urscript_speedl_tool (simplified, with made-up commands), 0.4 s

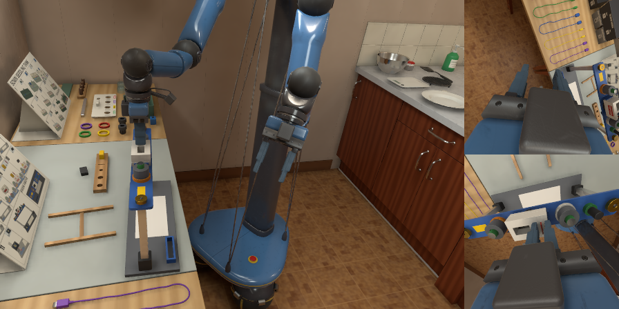R -223 513 899, -1 100 0, -19 0 98, 14. L 124 450 675, -30 81 -50, -94 -18 28, 51. Base. Camera 813, 4 52 85, 100 -8 0

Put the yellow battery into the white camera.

right: speedl(in_tool([0.003, 0.003, -0.021, 0.00, 0.00, 0.00]), a=5)
right: rq_move(217)
left: speedl(in_tool([0.000, 0.000, 0.000, 0.00, 0.00, 0.00]), a=5)
left: rq_move(115)
set_base([0.000, 0.000, 0.000])
